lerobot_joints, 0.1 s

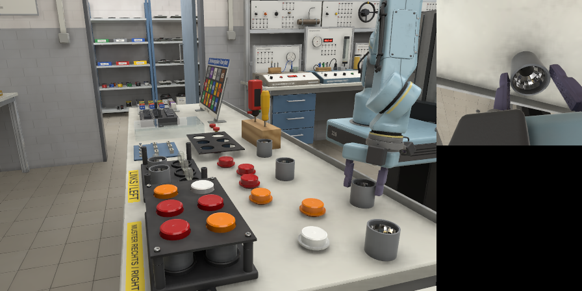R joints -54 45 0 111 -16 19 29, 365 403 43, 12 7 -99, 51 -86 0, 57. Torso joints 523. Base. Camera 831 952 335, -21 -94 -28, -97 23 -3
{"j1.pos": -54.2, "j2.pos": 45.0, "j3.pos": -0.1, "j4.pos": 111.2, "j5.pos": -16.0, "j6.pos": 19.3, "j7.pos": 29.0, "grip.pos": 79, "t1.pos": 522.6, "forward.pos": 0.0, "left.pos": 0.0, "turn_left.pos": 0.0}

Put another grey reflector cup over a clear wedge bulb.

{"j1.pos": -54.6, "j2.pos": 45.0, "j3.pos": -0.7, "j4.pos": 111.1, "j5.pos": -16.2, "j6.pos": 19.5, "j7.pos": 29.1, "grip.pos": 60, "t1.pos": 522.6, "forward.pos": 0.0, "left.pos": -0.2, "turn_left.pos": 0.0}
